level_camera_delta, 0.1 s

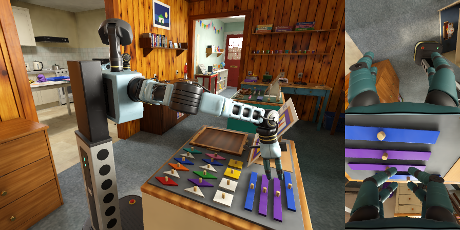R 384 426 594, 25 96 -12, 42 0 91, 21, tips 19 -18 131, 19 19 131, -19 19 131, -19 -19 131. L -360 243 1489, 0 100 0, 68 0 -74, 112, tips 19 66 131, 19 -66 131, -19 -66 131, -19 66 131. Base. Camera 504, 0 31 95, 100 0 0

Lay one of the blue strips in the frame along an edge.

R547501494500479498501t500500500i500500500m500500500r500500500 L500500500 B500500500
